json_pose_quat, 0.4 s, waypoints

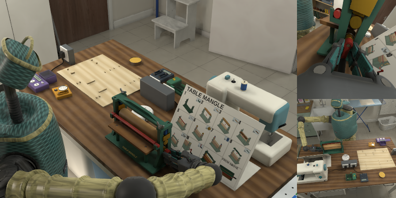R 636 78 70, -67 70 -26, 72 69 0, 22. Base. Camera 592 -1127 1204, -3 82 -57, 100 3 -1
{"arm": {"position": [0.636, 0.078, 0.070], "rotation": [0.560, -0.309, -0.730, -0.239], "gripper": 0.022}, "base": [0.000, 0.000, 0.000]}

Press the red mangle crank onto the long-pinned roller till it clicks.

{"arm": {"rotation": [0.560, -0.310, -0.730, -0.239], "gripper": 0.042}}
